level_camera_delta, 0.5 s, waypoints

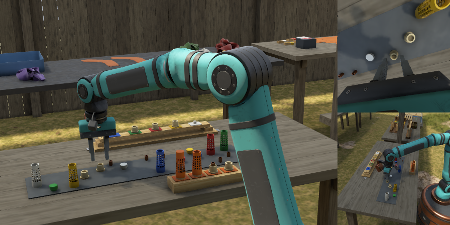R -238 581 1429, 0 100 1, -97 0 -24, 34. Camera 634, -1 30 96, 100 3 0

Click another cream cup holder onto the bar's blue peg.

R500530500500500501500
